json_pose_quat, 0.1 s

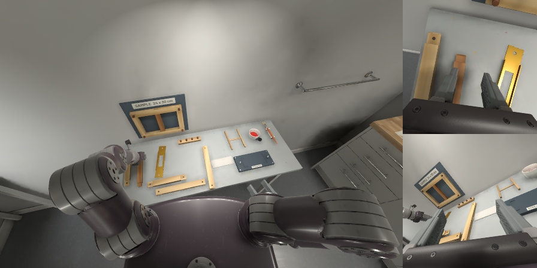R 224 -285 206, 92 38 -7, 32 -86 -41, 94. L 474 356 86, 47 8 -88, 16 -99 0, 45. Base. Camera 13 -4 928, 59 -3 -80, -6 -100 0
{"right": {"position": [0.224, -0.285, 0.206], "rotation": [0.269, -0.731, 0.013, -0.627], "gripper": 0.094}, "left": {"position": [0.474, 0.356, 0.086], "rotation": [0.021, -0.967, -0.078, -0.243], "gripper": 0.045}, "base": [0.000, 0.000, 0.000]}

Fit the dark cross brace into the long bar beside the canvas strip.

{"right": {"position": [0.225, -0.286, 0.206]}, "left": {"position": [0.468, 0.377, 0.081], "rotation": [0.026, -0.959, -0.082, -0.271]}}
